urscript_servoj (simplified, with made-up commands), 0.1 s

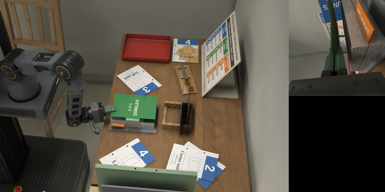R joints 18 63 128 -41 -99 -97, 486 -15 76, 93 37 1, 1 0 -100, 1. Torso joints 520. Base. Camera 775 -1217 1464, -8 68 -73, 99 12 0
servoj([0.3222, 1.1058, 2.2331, -0.7101, -1.7270, -1.7012])
rq_move(252)
set_torso([0.520])
set_base([0.000, 0.000, 0.0000])

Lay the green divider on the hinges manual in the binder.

servoj([0.3205, 1.1221, 2.2222, -0.7088, -1.7317, -1.7045])
rq_move(254)
